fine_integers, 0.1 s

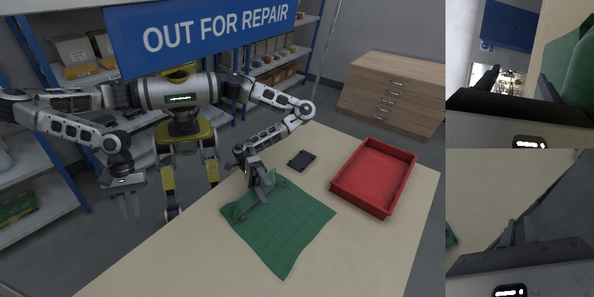R 463 -190 120, 47 0 -88, 0 -100 0, 18. L 469 220 104, 100 9 0, 0 0 -100, 79. Base. Camera 880 -18 668, -75 17 -64, 23 97 0
46315,-19024,12050,-30455,5,-7655,1816,46937,21997,10440,-12513,11414,-11407,7936,0,0,0

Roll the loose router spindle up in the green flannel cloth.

46409,-18974,11970,-30470,0,-7626,1816,49999,23897,9745,-12567,11408,-11388,7951,4,3,2
